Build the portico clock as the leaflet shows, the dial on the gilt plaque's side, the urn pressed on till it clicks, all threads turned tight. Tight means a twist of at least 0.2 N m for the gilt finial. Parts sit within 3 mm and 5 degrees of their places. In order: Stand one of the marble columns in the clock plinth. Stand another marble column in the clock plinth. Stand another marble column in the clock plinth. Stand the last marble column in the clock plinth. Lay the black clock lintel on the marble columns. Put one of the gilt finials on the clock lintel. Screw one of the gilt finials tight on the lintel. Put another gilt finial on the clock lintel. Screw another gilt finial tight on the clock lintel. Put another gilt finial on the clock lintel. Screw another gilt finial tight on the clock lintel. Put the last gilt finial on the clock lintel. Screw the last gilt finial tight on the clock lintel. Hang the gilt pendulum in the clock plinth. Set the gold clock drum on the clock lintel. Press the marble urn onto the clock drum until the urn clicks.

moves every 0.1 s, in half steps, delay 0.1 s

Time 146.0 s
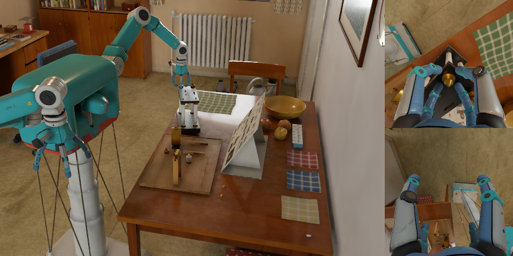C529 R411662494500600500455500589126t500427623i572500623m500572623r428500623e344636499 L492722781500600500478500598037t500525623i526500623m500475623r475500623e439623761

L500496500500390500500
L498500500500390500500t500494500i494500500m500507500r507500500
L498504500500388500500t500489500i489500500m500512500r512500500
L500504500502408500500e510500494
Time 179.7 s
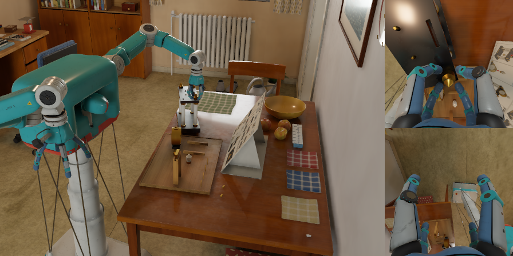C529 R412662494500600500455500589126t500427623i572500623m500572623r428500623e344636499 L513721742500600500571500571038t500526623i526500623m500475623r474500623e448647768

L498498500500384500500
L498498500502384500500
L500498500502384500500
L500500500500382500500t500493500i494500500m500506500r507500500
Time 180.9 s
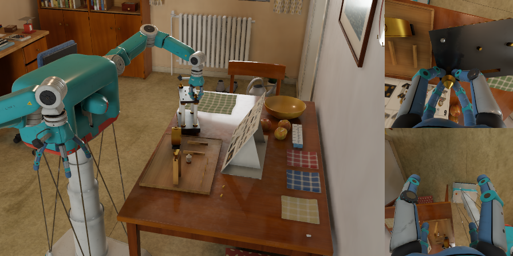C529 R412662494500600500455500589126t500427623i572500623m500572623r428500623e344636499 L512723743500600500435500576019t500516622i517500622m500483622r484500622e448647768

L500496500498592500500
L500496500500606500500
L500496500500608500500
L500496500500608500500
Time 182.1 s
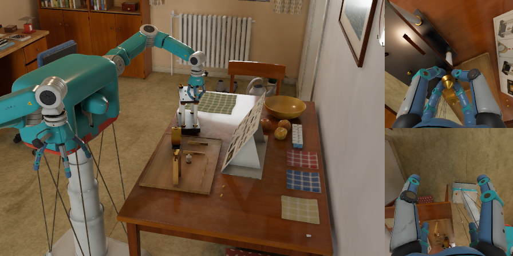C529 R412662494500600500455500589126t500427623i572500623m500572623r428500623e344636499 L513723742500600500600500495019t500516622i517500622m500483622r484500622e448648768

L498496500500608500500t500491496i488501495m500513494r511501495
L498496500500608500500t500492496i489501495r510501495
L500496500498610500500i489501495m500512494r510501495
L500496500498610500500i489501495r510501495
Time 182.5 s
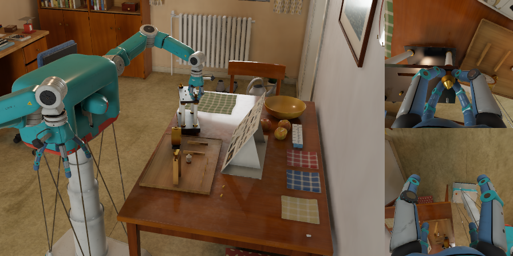C529 R412662494500600500455500589126t500427623i572500623m500572623r428500623e344636499 L512723742500600500565500424019t500516622i517500622m500483622r484500622e448648768

L498496500500608500500t500491496i488501494m500513493r511501495
L498496500500608500500t500490495i486501493m500515492r513501493
L500496500500608502500t500492496i489501495m500512494r510501495
L500496500498608500500i489501495r510501495
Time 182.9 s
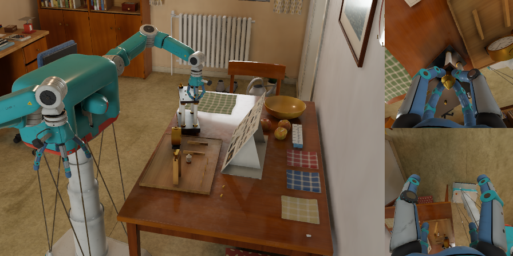C529 R412662494500600500455500589126t500427623i572500623m500572623r428500623e344636499 L512723742500600501491501400019t500516622i517500622m500483622r484500622e448649769

L500496500498608500500i489501495r510501495
L500496500500608500500t500491495i487501494m500514493r512501494
L500498500500608500500t500489495i485501493m500516492r514501493e502496498
L500496500500608500500t500488494i484501492m500518491r516501492
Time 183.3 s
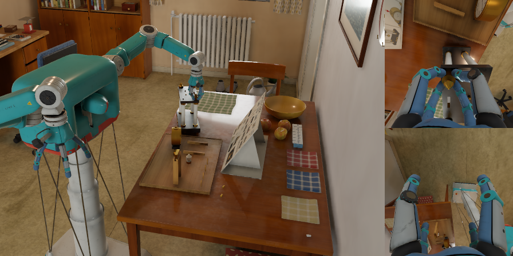C529 R411662494500600500455500589126t500427623i572500623m500572623r428500623e344636499 L512723742500600500422500437019t500516622i517500622m500483622r484500622e448648768

L500496500500608500500t500493497i490501496m500511495r510501496
L500498500498608502500t500499499i498500499m500502499r502500499
L500496500498592502500t500501500i501500500m500498500r499500500
L500498500500550500500t500502500i503500500m500497500r497500500
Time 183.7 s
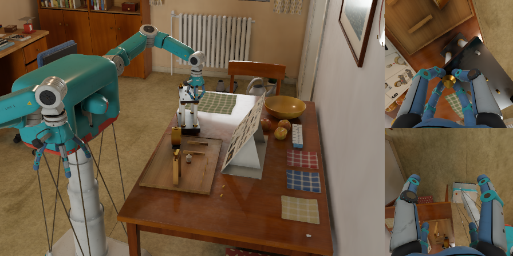C529 R411662494500600500455500589126t500427623i572500623m500572623r428500623e344636499 L512723742500600500400500507022t500518623i518500622m500483623r483500623e448649768

L498498500500516500500t500503500i504500500m500496500r496500500
Lt500506500i506500500m500494500r494500500
Lt500506500m500494500r494500500
L498498502500494500500
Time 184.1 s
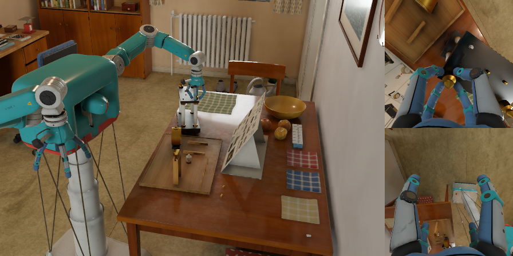C529 R412662494500600500455500589126t500427623i572500623m500572623r428500623e344636499 L512723742500600500401500515032t500523623i523500622m500478622r478500623e448648768

L498496502500456500500i503500501m500497501
L498494500502412500500
L500494500502390500500
L500494500500384498500
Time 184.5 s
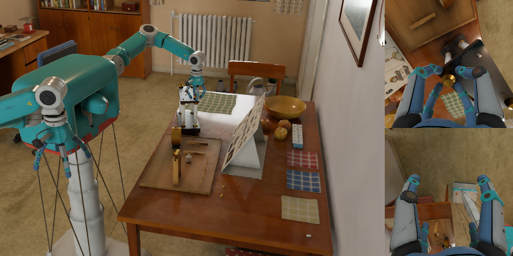C529 R412662494500600500455500589126t500427623i572500623m500572623r428500623e344636499 L512722742500600500407500462037t500525623i525500623m500474623r475500623e448648768

L500494500500384498500
L498496500502384500500t500501500
L498498500502384500500
L500498502500384500500
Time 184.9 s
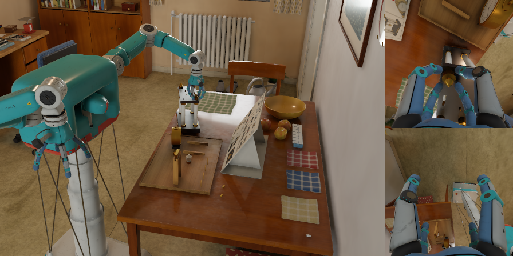C529 R412662494500600500455500589126t500427623i572500623m500572623r428500623e344636499 L512722742500600501469501405038t500526623i525500623m500474623r475500623e448647768

L500496502500384498500
L498498500500384498500
L498498500502384500500
L498498500502382500500
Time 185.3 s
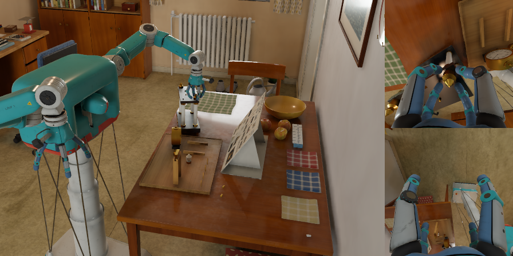C529 R411662494500600500455500589126t500427623i572500623m500572623r428500623e344636499 L512722743500600500551500414038t500526623i525500623m500474623r475500623e448647768

L500498500500382498500
L500496500500384498500
L498496502500384500500
L500498500500384500500
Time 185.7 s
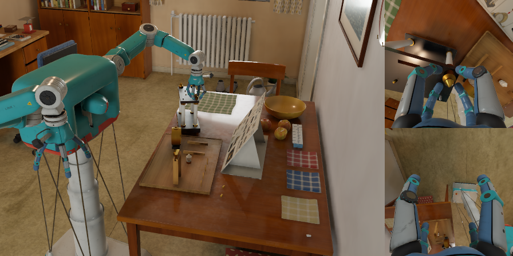C529 R411662494500600500455500589126t500427623i572500623m500572623r428500623e344636499 L512722743500600500599500484038t500526623i525500623m500474623r475500623e448647768

L500498500502384500500
L498498500502384500500
L498498500500384500500
L498498500500384498500
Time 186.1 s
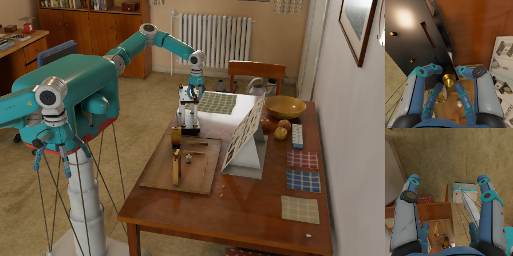C529 R412662494500600500455500589126t500427623i572500623m500572623r428500623e344636499 L512722742500600500577500564038t500526623i525500623m500474623r475500623e448647768

L500498502502384498500
L500496502502384500500
L500496500500384500500
L498498500500384500500t500497500i496500500m500504500r502500500
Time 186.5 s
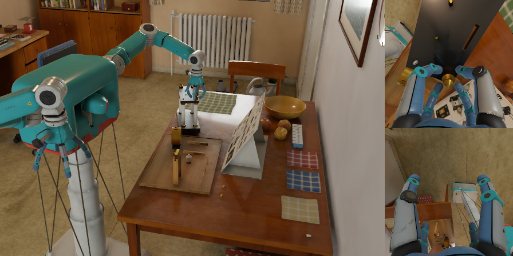C529 R412662494500600500455500589126t500427623i572500623m500572623r428500623e344636499 L512722743500600500502500600038t500526623i525500623m500474623r475500623e448647768

L498502500500384500500t500489500i488500500m500512500r511500500
L500504500500388498500m500512500
L500504500500426498500t500496499i496500498m500504498r504500499
L498500502500472500500t500490495i484500491m500516491r515500492
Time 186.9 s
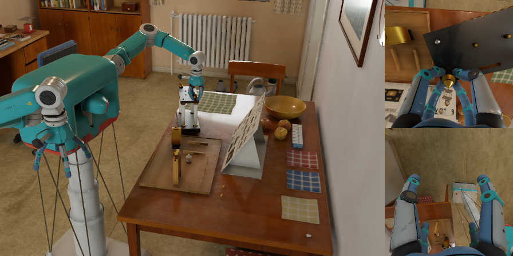C529 R411662494500600500455500589126t500427623i572500623m500572623r428500623e344636499 L512723742501600500434500575022t500518623i518500624m500482624r483500623e448647768

Lt500483490i473500483m500527483r524500485
Lt500480488i469500480m500531479r529500481
L500496502500504500500t500476484i465500473m500536472r533500475
L500496502500538500500
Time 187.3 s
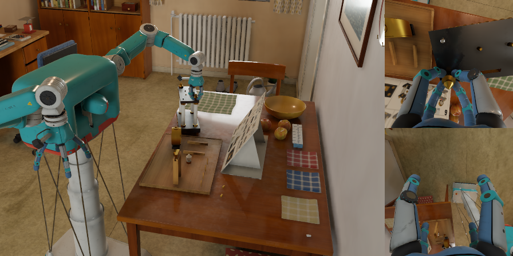C529 R412662494500600500455500589126t500427623i572500623m500572623r428500623e344636499 L512723742500600500433500574018t500515622i516500622m500484622r484500621e448647768

L500496502500578500500
L500496502500600500500
L500496502500604500500
L500496500500606500500
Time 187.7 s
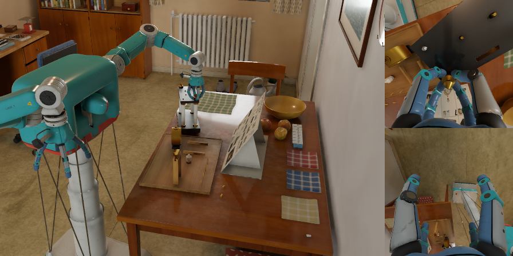C529 R412662494500600500455500589126t500427623i572500623m500572623r428500623e344636499 L512723742500600500492500600018t500515621i516500622m500484622r485500621e448647768

L500496500500606500500
L500496500500604500500
L500496500500604500500t500481488i470500479m500530479r527500481
L500496500498604500500t500484491i474500484m500526484r524500486
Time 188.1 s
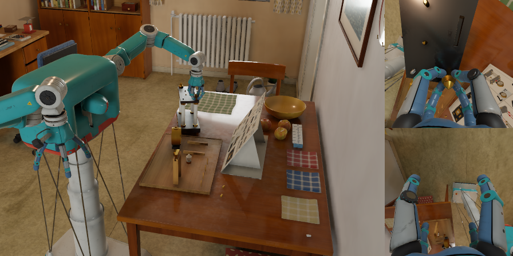C529 R412662494500600500455500589126t500427623i572500623m500572623r428500623e344636499 L513723742500600501564499577018t500515621i516500622m500484622r485500621e448648768

L500496500498604500500
L500496500500604500500r524500485
L500498500500604500500
L500498500500604500500
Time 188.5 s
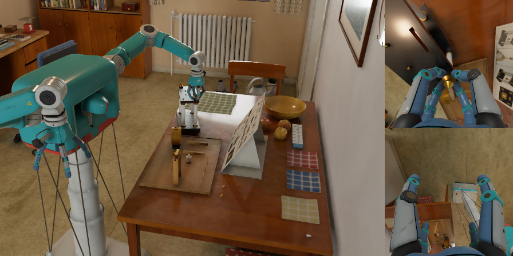C529 R411662494500600500455500589126t500427623i572500623m500572623r428500623e344636499 L513723742500600501599500510018t500515622i516500622m500484622r484500622e448648768

L500496500498604500500
L500496500498606500500
L498498500500604500500
L498498500500604500500t500481488i471500480m500530479r528500481
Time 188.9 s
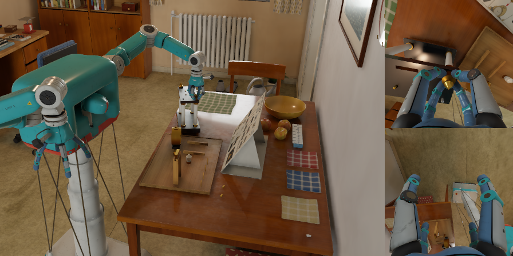C529 R411662494500600500455500589126t500427623i572500623m500572623r428500623e344636499 L512723742500600500579500438018t500515622i516500622m500484622r484500622e448648768

L498498500500604502500t500482489i472500482m500528481r526500483
L498498500500606502500t500480487i469500478m500531478r529500479
L498498500498606500500i470500479m500531479r528500480
L498498500498604500500t500482489i473500482m500528482r526500483
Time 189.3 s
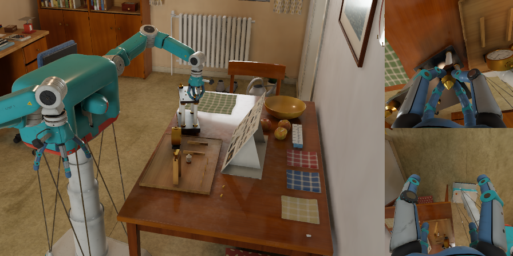C529 R412662494500600500455500589126t500427623i572500623m500572623r428500623e344636499 L512723742500600500513500401018t500515621i516500622m500484622r484500622e448648768

L498496500500604500500t500480487i470500478m500531478r529500479
L498498500500606500500t500478485i467500475m500534474r532500476
L498498500500602502500t500477484i465500473m500535472r533500474
L498496502500568502500
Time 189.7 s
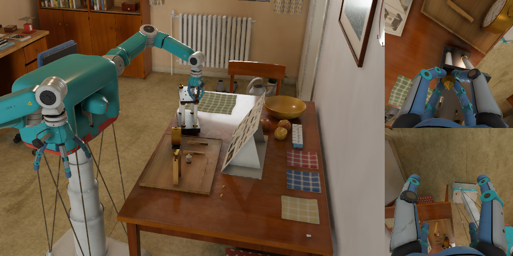C529 R412662494500600500455500589126t500427623i572500623m500572623r428500623e344636499 L512723742500600501442501419018t500515621i516500622m500484622r485500621e448649768

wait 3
Lt500486492i478500487m500522487r520500488
Lt500499499i498500499m500502499r502500499
Lt500501500i501500500m500499500r499500500
L498498500t500502500i502500500m500498500r498500500
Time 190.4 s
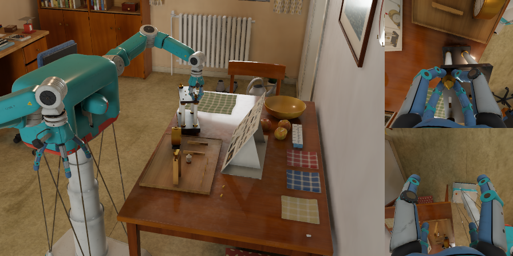C529 R412662494500600500455500589126t500427623i572500623m500572623r428500623e344636499 L512723742500600501433500425020t500517622i517500623m500483623r483500622e448649768

Lt500503500i502500500m500497500r497500500
Lt500506500i506500500m500493500r494500500
Lt500507501i507500500m500493500r493500501
Lt500505501
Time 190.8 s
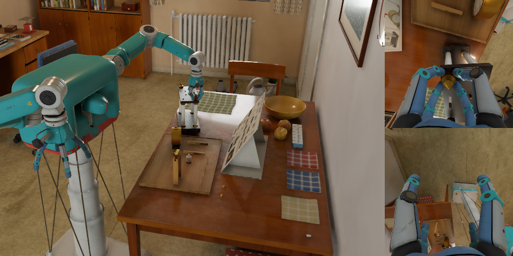C529 R412662494500600500455500589126t500427623i572500623m500572623r428500623e344636499 L512723742500600501433500426029t500521622i521500623m500479623r479500622e448649769

hold
hold
Lt500501500
Lr499500500
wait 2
L500472500t500499500i498500500m500502500r503500500
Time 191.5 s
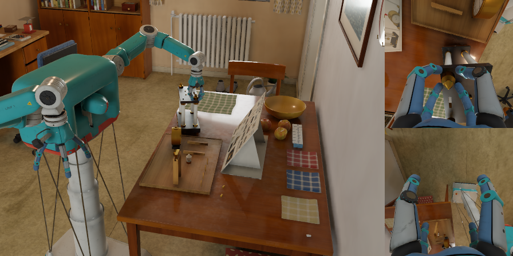C529 R412662494500600500455500589126t500427623i572500623m500572623r428500623e344636499 L512723742500600501433500426038t500526623i526500623m500474623r475500623e448649769

L498446498500498500500t500495499i493500498m500507498r508500498
L489438478500486498500t500493497i489500496m500511496r511500496
L478452455500468500500t500501501i501500501m500499501r498500501
L467482425500446500500i505500502r494500502
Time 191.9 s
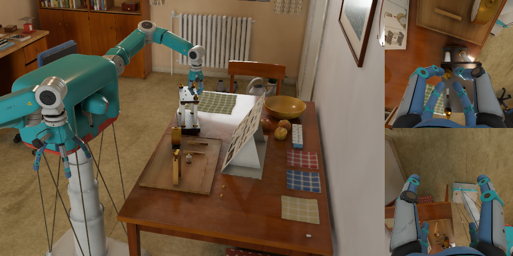C529 R411662494500600500455500589126t500427623i572500623m500572623r428500623e344636499 L510712737500600501441501419026t500521621i518500621m500481621r482500621e446642767

L460512401500430500500
L456532392500420500500
L456538392500418498500e540572493
L456550398498424500500m500499500
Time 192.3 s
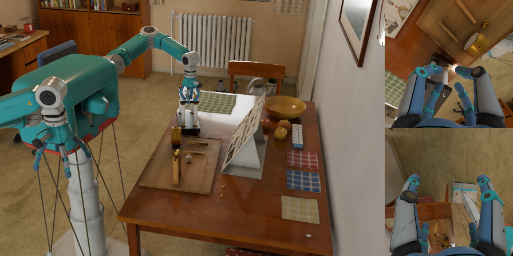C529 R412662494500600500455500589126t500427623i572500623m500572623r428500623e344636499 L502718715500600501493501400036t500525624i525500623m500475623r475500623e452654767

L458560401498430500500
L461570407500434500500
L463576413500438500500
L463580415500440500500
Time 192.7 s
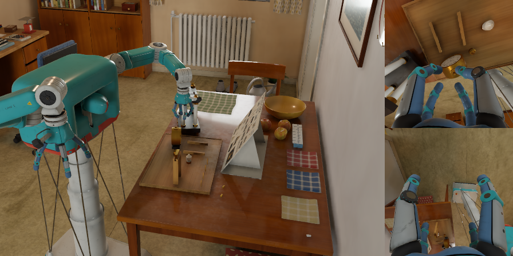C529 R412662494500600500455500589126t500427623i572500623m500572623r428500623e344635499 L494733695500600500541500409037t500525624i525500623m500475623r475500623e462674760

L465582419500440498500
L469582427500446498500
L474580439498454500500
L483568465498472500500
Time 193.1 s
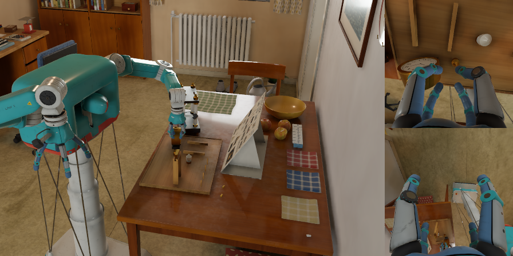C529 R412662494500600500455500589126t500427623i572500623m500572623r428500623e344635499 L488751679500600500573500431037t500525624i525500623m500475623r475500623e467694748

L491550486
L496526498
hold
hold
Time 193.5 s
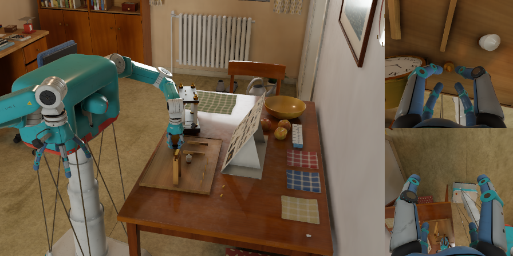C529 R412662494500600500455500589126t500427623i572500623m500572623r428500623e344635499 L487759677500600499576500435037t500525624i525500623m500475623r475500623e466698746

hold
L502516502
L504534502
L502538502502498500500
L500534500
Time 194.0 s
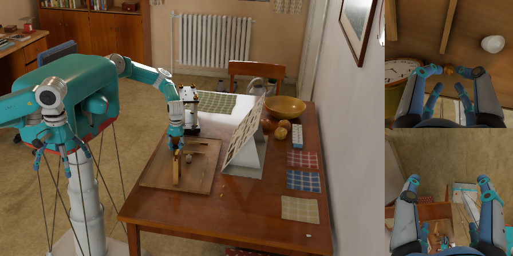C529 R412662494500600500455500589126t500427623i572500623m500572623r428500623e344635499 L487763677500600500576500435037t500525624i525500623m500475623r475500623e465701746

L500530500
L500526502
L500514502
hold
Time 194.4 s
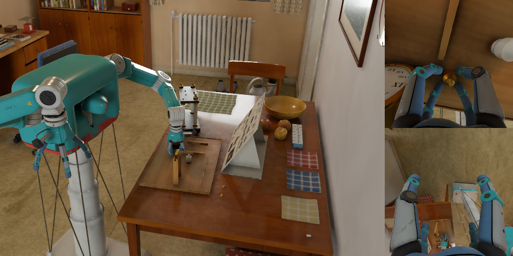C529 R412662494500600500455500589126t500427623i572500623m500572623r428500623e344635499 L487770677500600500576500435037t500525624i525500623m500475623r475500623e464703745

L498498500
Lt500491500i492500500m500509500r509500500
Lt500496499i497500499m500503499r503500499
Lt500492497i489500496m500511496r511500496
Lt500487494i482500492m500518492r518500492
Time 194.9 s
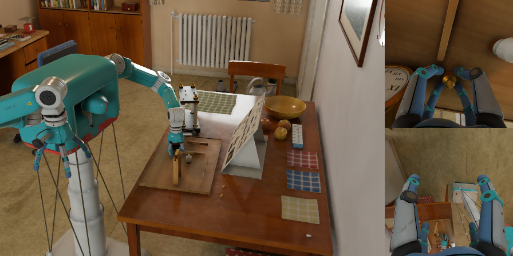C529 R412662494500600500455500589126t500427623i572500623m500572623r428500623e344635499 L487770677500600500576500435027t500520623i521500623m500479623r479500623e464704745

Lt500486494i480500491m500520491r520500491
Lt500490496i487500494m500513494r514500494
Li487500494m500513494
Lm500514493r514500493
